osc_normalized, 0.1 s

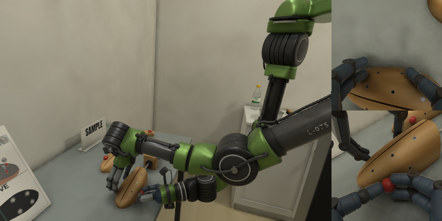R 586 -40 23, 81 -41 -41, -54 -79 -29, 8, tips 0 -12 126, 12 14 129, -12 14 130. L 666 -87 37, 18 -4 -98, -38 -93 -3, 60, tips 0 39 146, 12 -38 147, -12 -38 147. Base. Camera 527 564 543, -3 -95 -32, -100 1 5

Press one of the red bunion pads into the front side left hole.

[0.000, 0.000, 0.000, 0.000, 0.000, 0.000, 1.00, 0.000, 0.000, 0.000, 0.000, 0.000, 0.000, 0.000, 0.000, 0.000, 0.000, 0.000, 0.000, 0.000, 0.000, 0.000, 0.07, 0.000, 0.000, 0.000, 0.000, 0.000, 0.000, 0.000, 0.000, 0.000, 0.000, 0.000, 0.000]
